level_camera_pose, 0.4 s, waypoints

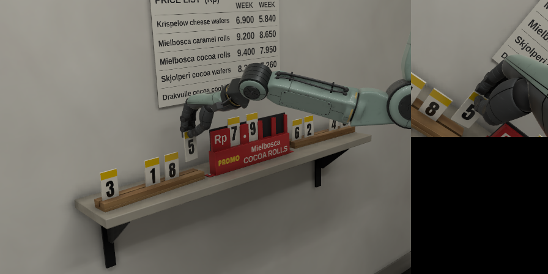R -49 296 1247, -30 90 31, -63 -43 65, 0, tips 23 65 140, 28 80 153, 5 83 150, -16 101 145. Base. Camera 428, -1 23 97, 100 6 0
R488574562470590531437457565000t500500500i500500500m500500500r500500500 B500500500

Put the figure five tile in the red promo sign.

R500559559461582542444443560000t501510494i500490498m500498500 B499500500
